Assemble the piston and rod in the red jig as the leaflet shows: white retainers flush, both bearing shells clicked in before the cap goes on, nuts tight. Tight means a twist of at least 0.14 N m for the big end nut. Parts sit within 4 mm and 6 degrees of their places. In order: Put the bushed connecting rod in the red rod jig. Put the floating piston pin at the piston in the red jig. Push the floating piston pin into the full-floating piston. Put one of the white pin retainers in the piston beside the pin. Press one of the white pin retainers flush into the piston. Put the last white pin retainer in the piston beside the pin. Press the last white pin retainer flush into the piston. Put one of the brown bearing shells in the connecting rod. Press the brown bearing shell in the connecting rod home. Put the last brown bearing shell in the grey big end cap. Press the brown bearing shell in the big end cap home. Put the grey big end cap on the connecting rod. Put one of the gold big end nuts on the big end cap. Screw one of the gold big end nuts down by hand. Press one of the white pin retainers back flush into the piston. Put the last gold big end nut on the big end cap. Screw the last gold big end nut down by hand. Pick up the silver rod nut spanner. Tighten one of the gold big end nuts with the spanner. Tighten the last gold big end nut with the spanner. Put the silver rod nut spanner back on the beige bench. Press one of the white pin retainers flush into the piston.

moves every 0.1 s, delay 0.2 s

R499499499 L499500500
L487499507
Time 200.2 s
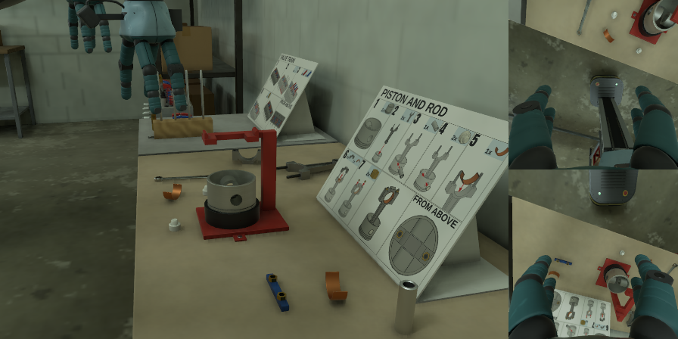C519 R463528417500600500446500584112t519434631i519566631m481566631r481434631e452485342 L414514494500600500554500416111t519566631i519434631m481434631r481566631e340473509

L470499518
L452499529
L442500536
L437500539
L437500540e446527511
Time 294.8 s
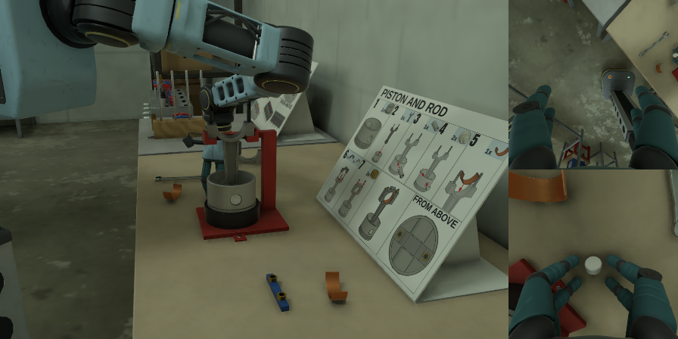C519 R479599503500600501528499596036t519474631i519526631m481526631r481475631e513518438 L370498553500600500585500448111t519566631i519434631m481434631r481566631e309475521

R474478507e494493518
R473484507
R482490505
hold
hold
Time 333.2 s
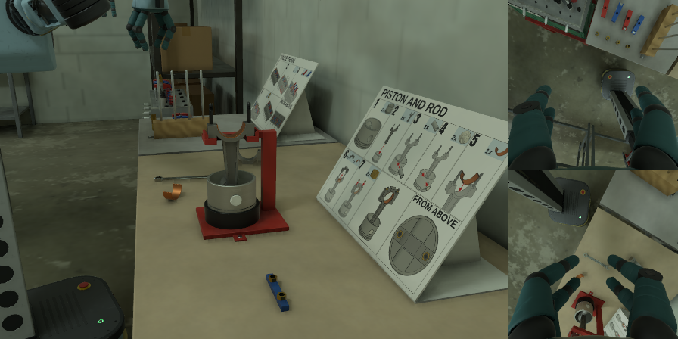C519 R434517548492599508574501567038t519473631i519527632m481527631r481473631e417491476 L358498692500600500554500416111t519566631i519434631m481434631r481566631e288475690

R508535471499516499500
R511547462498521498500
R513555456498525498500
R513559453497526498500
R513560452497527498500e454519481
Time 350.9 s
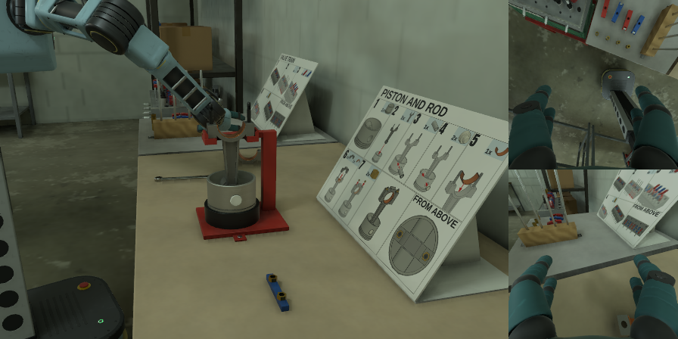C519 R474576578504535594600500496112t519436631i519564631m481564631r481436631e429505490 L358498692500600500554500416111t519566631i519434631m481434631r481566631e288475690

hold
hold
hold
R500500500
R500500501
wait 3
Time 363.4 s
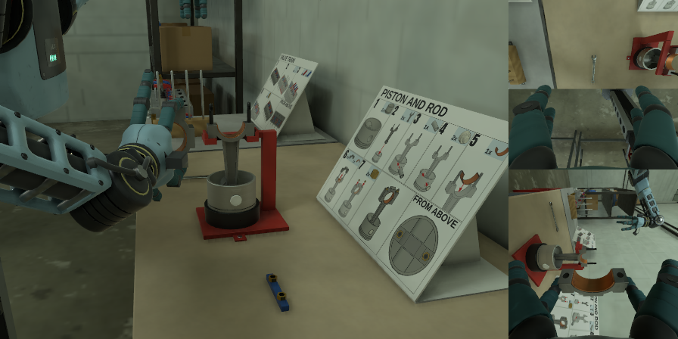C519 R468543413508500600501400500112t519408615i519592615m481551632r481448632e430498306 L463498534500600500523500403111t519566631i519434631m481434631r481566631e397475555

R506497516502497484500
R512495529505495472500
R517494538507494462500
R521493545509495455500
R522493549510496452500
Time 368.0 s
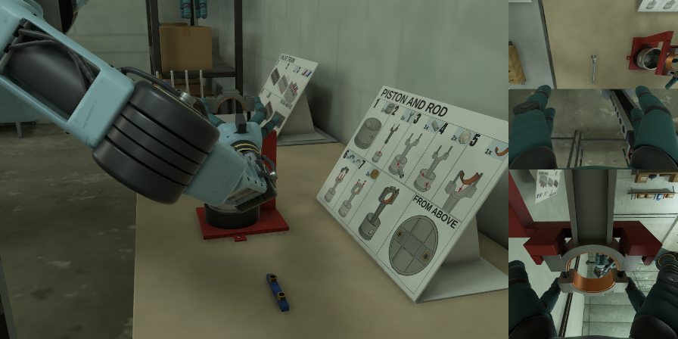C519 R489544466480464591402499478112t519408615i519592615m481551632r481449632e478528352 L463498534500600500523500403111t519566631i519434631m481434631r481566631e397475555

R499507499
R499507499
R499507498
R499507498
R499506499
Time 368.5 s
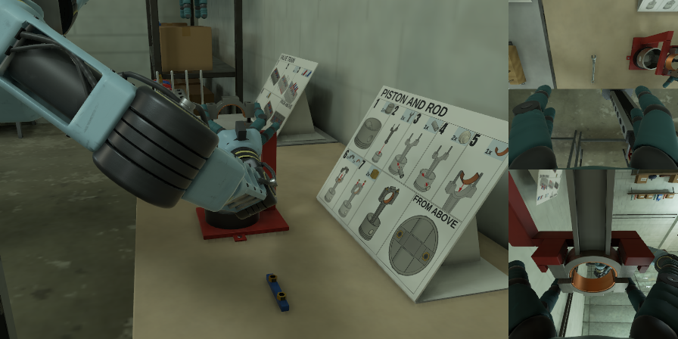C519 R489547466480464591402499478112t519408615i519592615m481551632r481449632e478530353 L463498534500600500523500403111t519566631i519434631m481434631r481566631e397475555

R499505499
hold
R499502498
hold
hold
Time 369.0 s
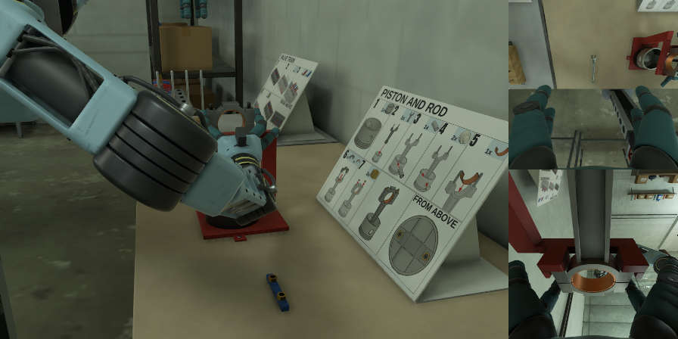C519 R489550466480464591402499478112t519408615i519592615m481551632r481449632e477531354 L463498534500600500523500403111t519566631i519434631m481434631r481566631e397475555

Rm500503501r500498501
Rm500500502r500500502
Rm500496503r500504503
Rm500494504r500507504
R499499500m500495503
R499499500m500499502r500504503
Rm500505500r500497501
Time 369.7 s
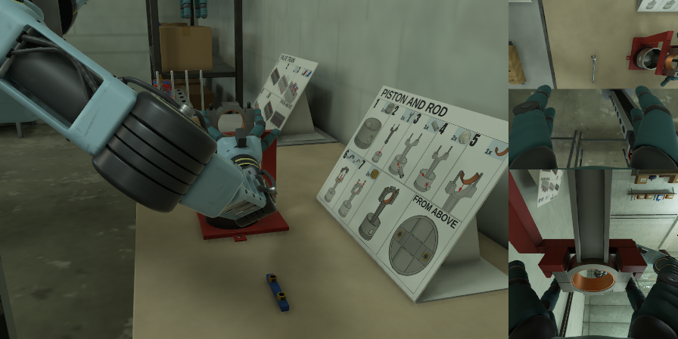C519 R489550466480464591402499478112t519408615i519592615m481553635r481446635e477531354 L463498534500600500523500403111t519566631i519434631m481434631r481566631e397475555

hold
Rm500511496r500489496
Rm500513495r500489495
Rm500508496r500492495
Rm500503498r500494497
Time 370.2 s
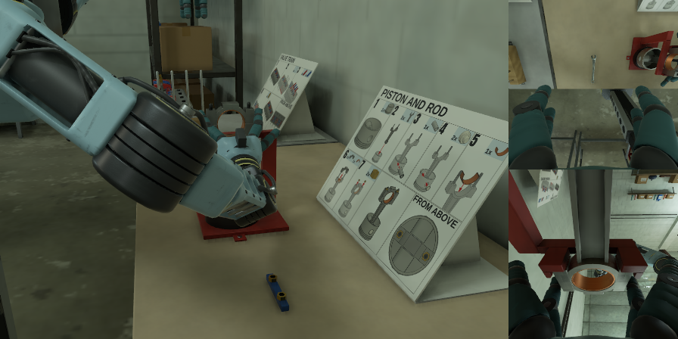C519 R489550466480464591402499478112t519408615i519592615m481561634r481440634e477531354 L463498534500600500523500403111t519566631i519434631m481434631r481566631e397475555

Rr500498499
hold
R499500498t500522514i500474516r500501500
R500499493t500526516
R502498487e501494493
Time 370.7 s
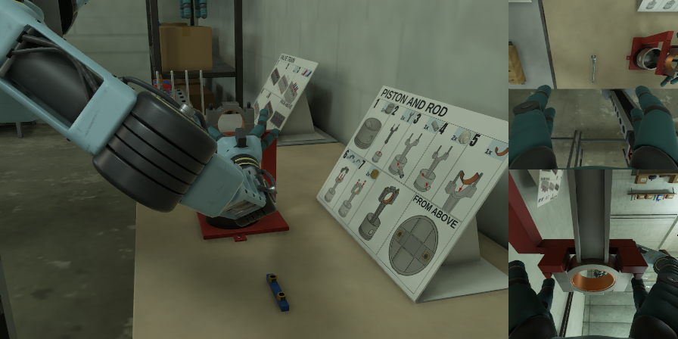C519 R489550466480464591402499478112t519408615i519592615m481566631r481433631e477531354 L463498534500600500523500403111t519566631i519434631m481434631r481566631e397475555

R504495478e500490486
R506493468t500505502e499487480
R509487457e495482470
R511484448t500501500e492479465
R511481448e491478465
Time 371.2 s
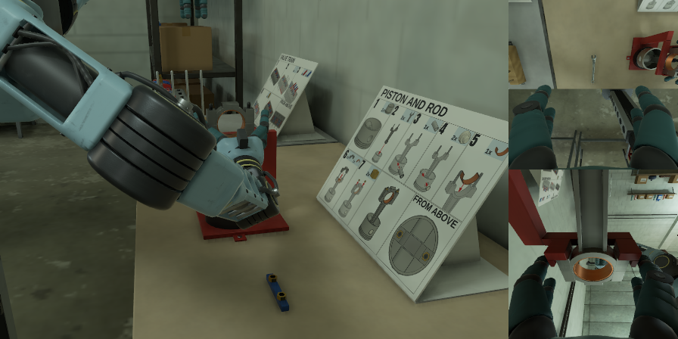C519 R490549461480464591402499479112t519434631i519567631m481566631r481434631e477528350 L463498534500600500523500403111t519566631i519434631m481434631r481566631e397475555

R509482454t500499500
R506487468
hold
hold
hold
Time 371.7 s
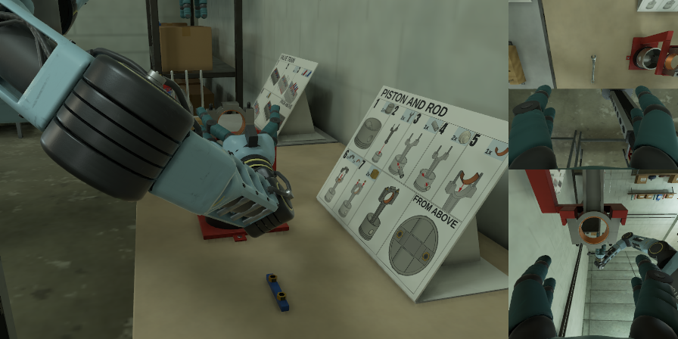C519 R494543444481465591402499479112t519434631i519567631m481566631r481434631e474521337 L463498534500600500523500403111t519566631i519434631m481434631r481566631e397475555

hold
hold
R500500500
R504501503499502500500
R511503507496506499500
R521505513491511499500
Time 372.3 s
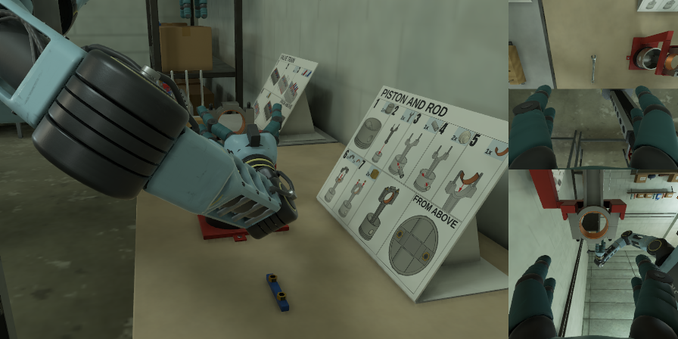C519 R495543442480464591402499479112t519434631i519567631m481566631r481434631e474520336 L463498534500600500523500403111t519566631i519434631m481434631r481566631e397475555

R531509518486516500500e505494503
R541513522481521500500e507490504
R548519522476524501500e507489504
R553525519470527502500e507488504
R553532513465527504500e507488504
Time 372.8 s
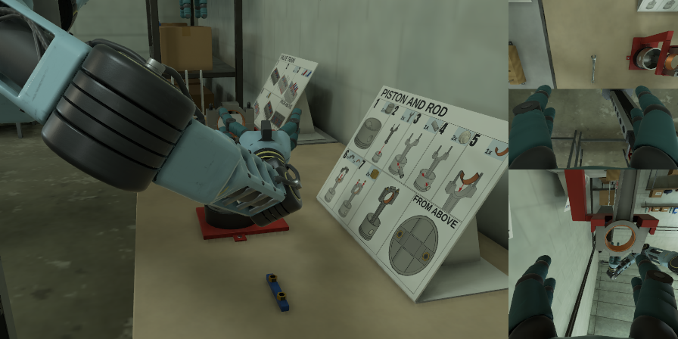C519 R505546448496478597400498496112t519434631i519566631m481566631r481434631e475519337 L463498534500600500523500403111t519566631i519434631m481434631r481566631e397475555

R549538504459526506500e508486504
R541543493455524508500e509484504
R530545482451520510500e508483504
R515545471449515513500e508483505
R499543461447510515500e508483506
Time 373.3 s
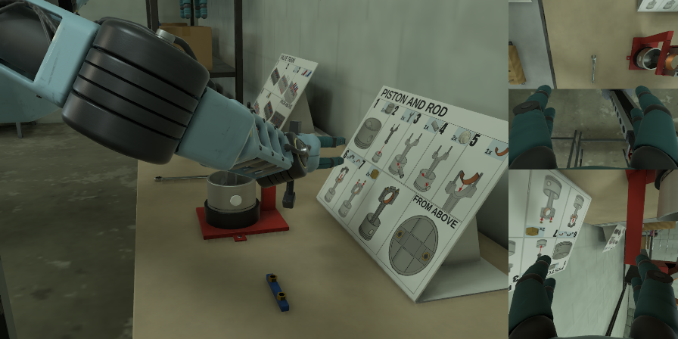C519 R527562451531531590405500532112t519434631i519566631m481566631r481434631e478513340 L463498534500600500523500403111t519566631i519434631m481434631r481566631e397475555

R486537453447506517500e507483505
R475529446449502518500e507484506
R467520443452499520500e507485507
R464511442455496520500e506486506
R464503445460495519500e506487507
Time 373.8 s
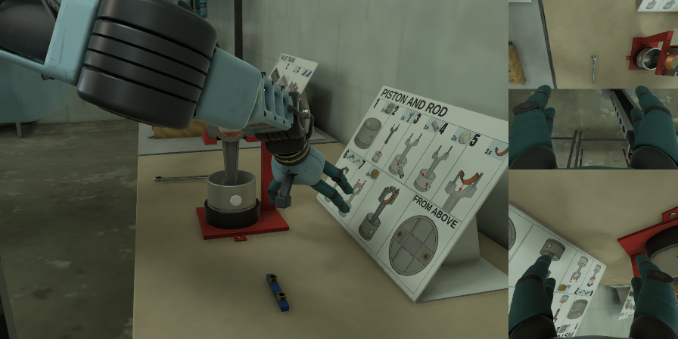C519 R523578434525585547408506538112t519434631i519566631m481566631r481434631e481507341 L463498534500600500523500403111t519566631i519434631m481434631r481566631e397475555

R466497451466494517500e505489506
R471494459472494515500e504492505
R477493469479495512500e503495504
R485494479486496508500
hold
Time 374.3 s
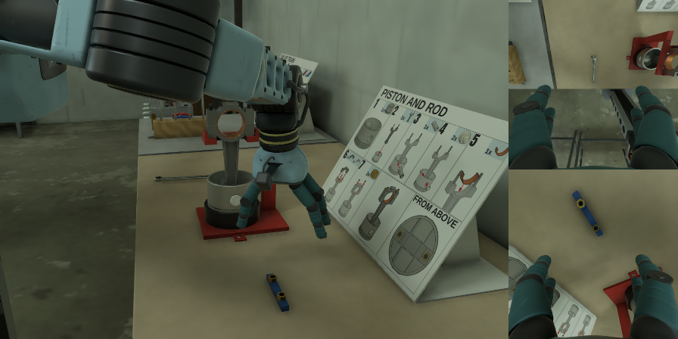C519 R512578416505599510405502531112t519434631i519566631m481566631r481434631e482504342 L463498534500600500523500403111t519566631i519434631m481434631r481566631e397475555

R496498494495499502500
hold
hold
hold
R499502500t500501500i500499500m500499500r500501500
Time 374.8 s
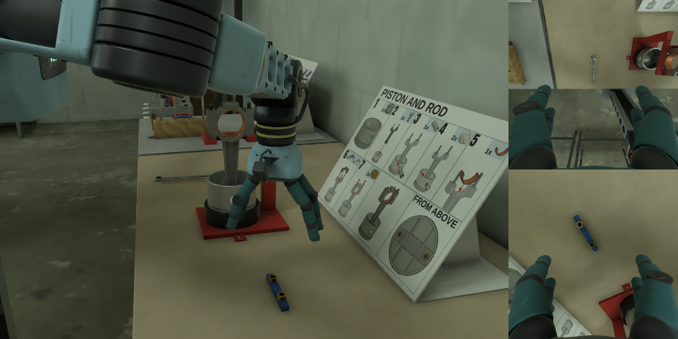C519 R509577412500600500404500528112t519434631i519566631m481566631r481434631e482503343 L463498534500600500523500403111t519566631i519434631m481434631r481566631e397475555

R498517500t500512500i500488500m500488500r500513500
R498533500501500500500i500488500
R498542500t500511500i500489500m500489500r500512500
R499541499t500510499i500490499m500490499r500511499
R498529499t500511500i500489500m500489500r500512500
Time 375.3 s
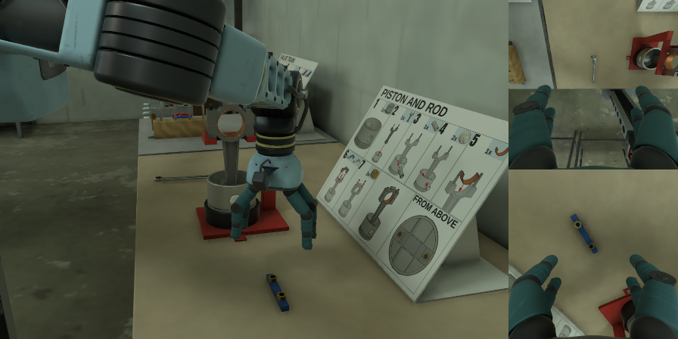C519 R509583412500600500404500528096t519444632i519557632m481557632r481445631e482504344 L463498534500600500523500403111t519566631i519434631m481434631r481566631e397475555

Rt500511500i500489500m500489500r500512500
Rt500512500i500488500m500488500r500513500
Rt500511500i500489500m500489500r500512500
Rt500511500i500489500m500489500r500512500
Rt500512500i500488500m500488500r500512500
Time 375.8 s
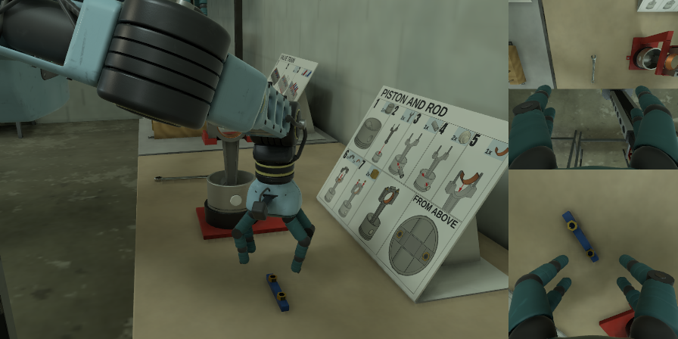C519 R509592412500600500404500528065t519460631i519542631m481542631r481460631e482509345 L463498534500600500523500403111t519566631i519434631m481434631r481566631e397475555

Rt500512500i500488500m500488500r500512500
Rt500506500i500488500m500488500r500505500
Rt500506500i500494500m500495500r500505500
Ri500495500m500495500r500504500
R500500499t500509498i500489497m500489497r500513497
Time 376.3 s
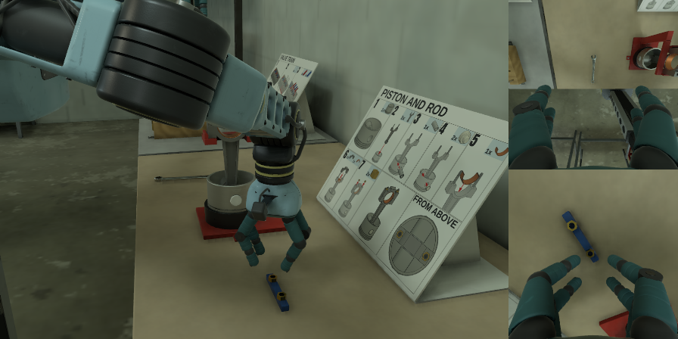C519 R509592412500600500404500528035t519475631i519526631m481526631r481475631e482509345 L463498534500600500523500403111t519566631i519434631m481434631r481566631e397475555

R501504499t500502499i500496499m500496499r500504499
R502508498t500514495i500479492m500479492r500520493
R502513498t500499501i500500501m500500501r500499501
R502515498499501500500t500508498i500487496m500487496r500512496
R502514499t500494502i500508503m500508503r500492503
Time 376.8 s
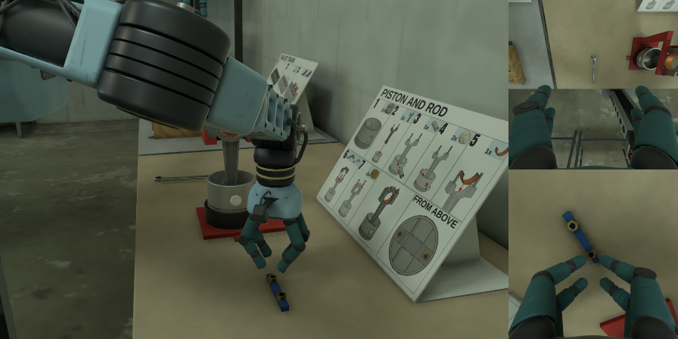C519 R509594412500600500404500528008t519487629i519511628m481511628r481489628e482510346 L463498534500600500523500403111t519566631i519434631m481434631r481566631e397475555

R501511499
R500507499t500494502i500509503m500509503r500491503
hold
Rm500502501
hold
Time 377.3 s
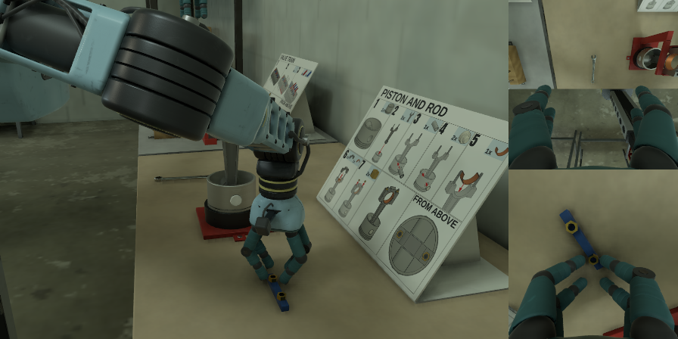C519 R510598412500600499404500529020t519481631i519518630m481518630r481482630e483512347 L463498534500600500523500403111t519566631i519434631m481434631r481566631e397475555

hold
Rt500505500i500495500m500495500r500504500
hold
Rt500505500m500495500r500504500
Rt500505500i500495500m500495500r500504500
Rt500505500i500499500m500495500r500504500
Rt500503500m500495500r500504500
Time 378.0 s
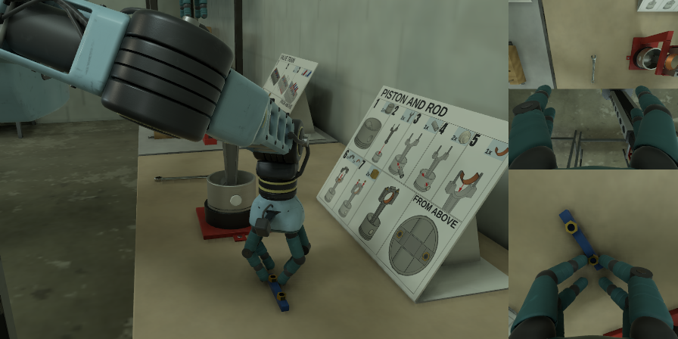C519 R510598412500600499404500529013t519486631i519515631m481514631r481485631e483512347 L463498534500600500523500403111t519566631i519434631m481434631r481566631e397475555

Rt500500499i500500499m500495500r500504500
Rm500495500r500504500
Rm500495500r500504500
Rm500496500r500504500
Ri500500501r500504500
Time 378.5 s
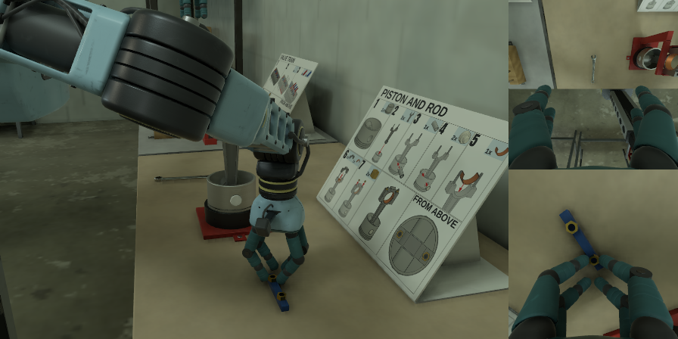C519 R510598412500600499404500529012t519487631i519515631m481508631r481490631e483512347 L463498534500600500523500403111t519566631i519434631m481434631r481566631e397475555

Ri500498500m500498499r500502499
Rt500504498i500493497m500492496r500507496
Rt500508497i500487495m500487493r500512494
Rt500509496i500486494m500485492r500514493
Rt500508497m500486493r500513494
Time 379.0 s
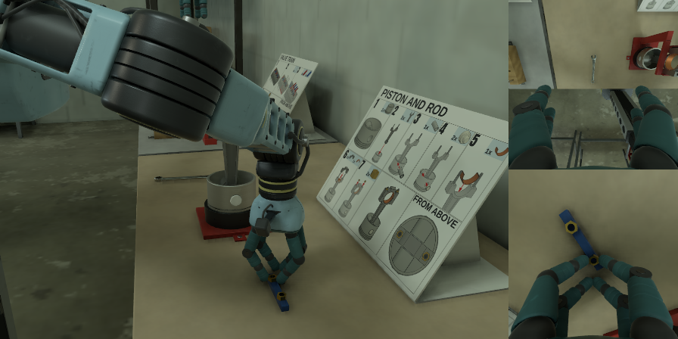C519 R510598412500600499404500529011t519487630i519515631m481506631r481492631e483512347 L463498534500600500523500403111t519566631i519434631m481434631r481566631e397475555

hold
hold
R499496499
R499490500
R499481500
R499472502
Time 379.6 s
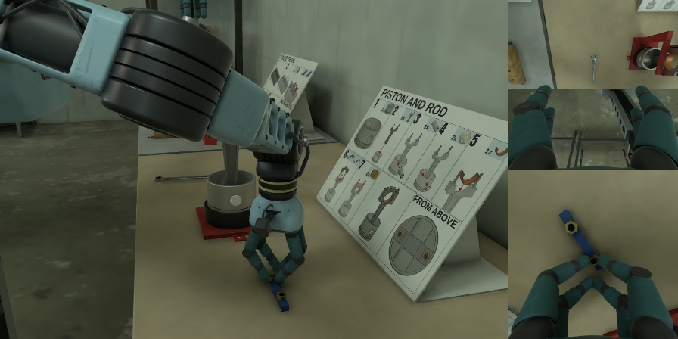C519 R510598412500600499404500529008t519489630i519513630m481504630r481493630e483512347 L463498534500600500523500403111t519566631i519434631m481434631r481566631e397475555

R498460508e503482498
R496449516e506479504
R495441522e508476509
R495436526e509475513
R494433528e509474515
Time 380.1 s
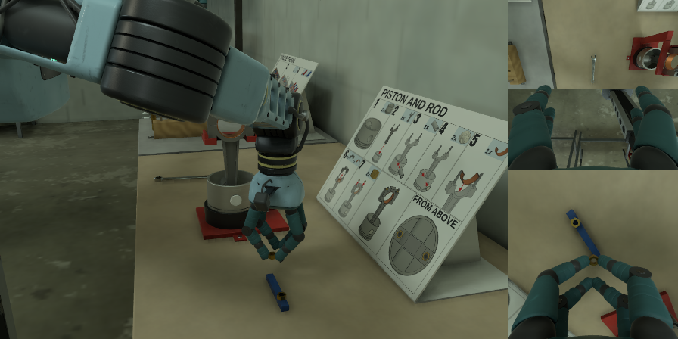C519 R510587414500600500404500529008t519489630i519513630m481504630r481493630e483507346 L463498534500600500523500403111t519566631i519434631m481434631r481566631e397475555

R494432529e509473517
R494431530
R494431530
R494431530
R494431530
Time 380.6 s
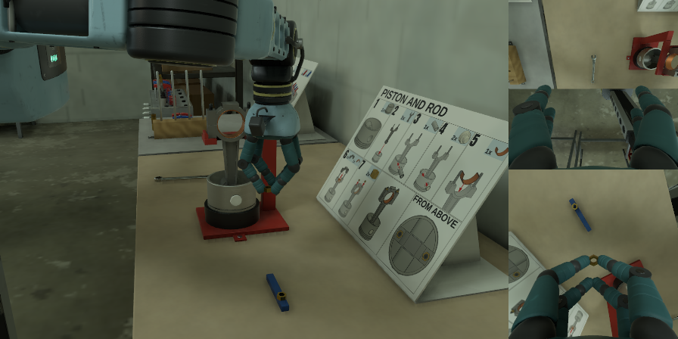C519 R508562424500600500404501529008t519489630i519513630m481504630r481493630e486497351 L463498534500600500523500403111t519566631i519434631m481434631r481566631e397475555

R493433533
R492436537e504471538
R490445546e503472547
R489455554501499500500e501476555
R488474562e499485562
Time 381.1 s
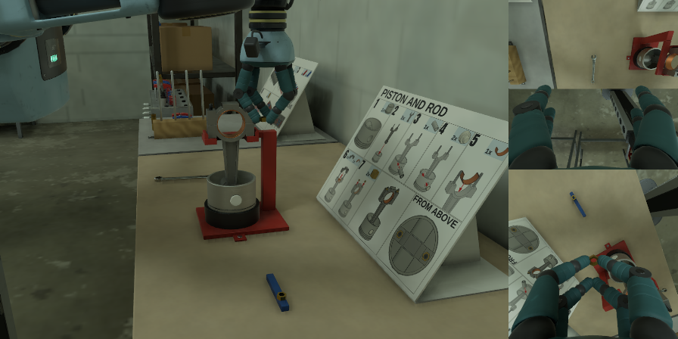C519 R506534438500600499404500529008t519489630i519513630m481504630r481493630e489485366 L463498534500600500523500403111t519566631i519434631m481434631r481566631e397475555

R487491567e496494567
R488506567e492499566
R488514563
R491518547
R493518530
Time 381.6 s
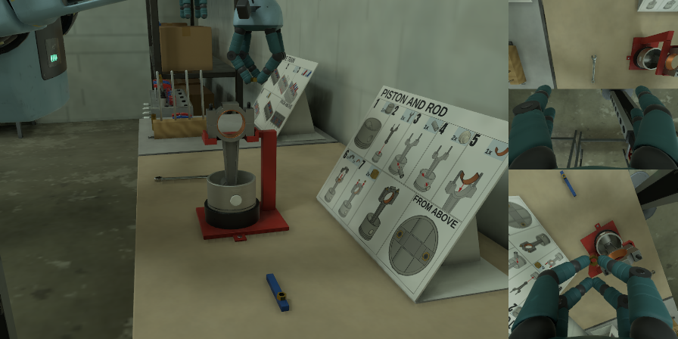C519 R502526460499600499404500528008t519489630i519513630m481504630r481493630e488481386 L463498534500600500523500403111t519566631i519434631m481434631r481566631e397475555

R496513514
R498508505
hold
hold
hold
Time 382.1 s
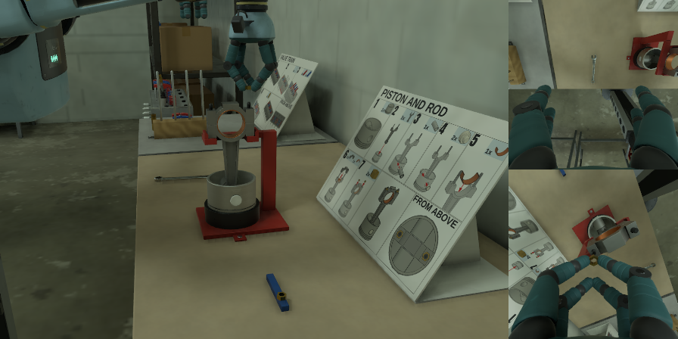C519 R499532473500600500404500528008t519489630i519513630m481504630r481493630e485483398 L463498534500600500523500403111t519566631i519434631m481434631r481566631e397475555

hold
hold
R500501498
R500503498
R499506498
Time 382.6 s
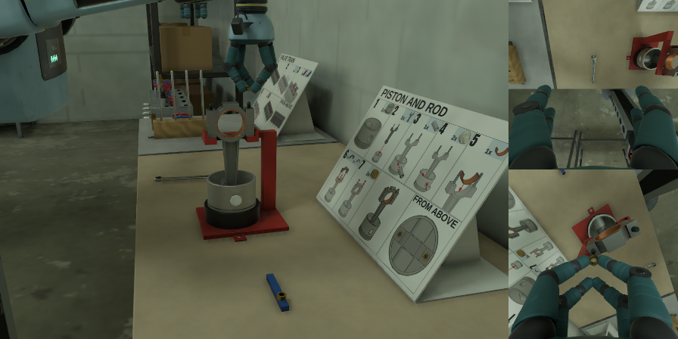C519 R499532473500600500404500528008t519489630i519513630m481504630r481493630e485484398 L463498534500600500523500403111t519566631i519434631m481434631r481566631e397475555

R499507498
R499507498
R499507498
R499507498
R499507498
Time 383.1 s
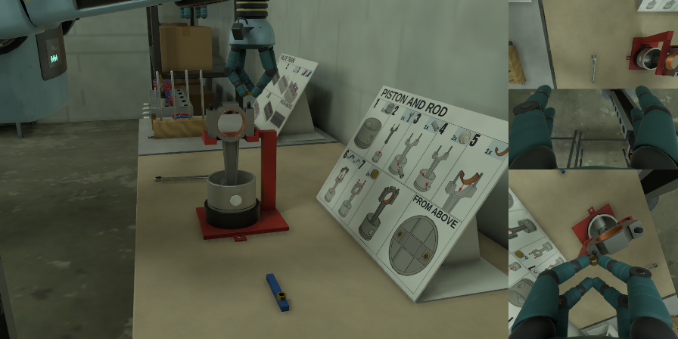C519 R500535473500600500404500529008t519489630i519513630m481504630r481493630e486485397 L463498534500600500523500403111t519566631i519434631m481434631r481566631e397475555

R499507499
R499506499
R499505499
R499505498
R499505498
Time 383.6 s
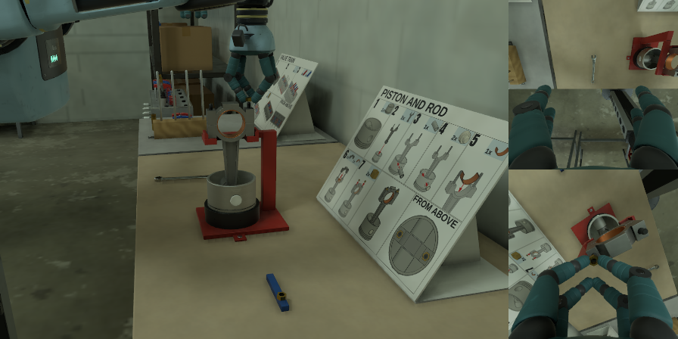C519 R500537473500600500404500529008t519489630i519513630m481504630r481493630e486486397 L463498534500600500523500403111t519566631i519434631m481434631r481566631e397475555

R499504498
R499503499
R499502499
hold
hold
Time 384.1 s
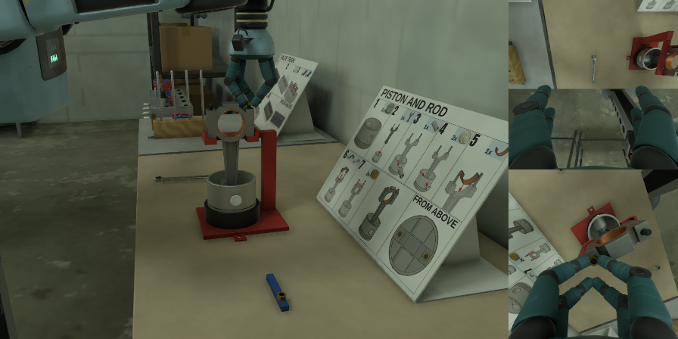C519 R499539473500600500404500529008t519489630i519513630m481504630r481493630e486487397 L463498534500600500523500403111t519566631i519434631m481434631r481566631e397475555

hold
R499500498500502500500
R501500497500511500500
R503500496500525500500
R505500494500544500500e500496498
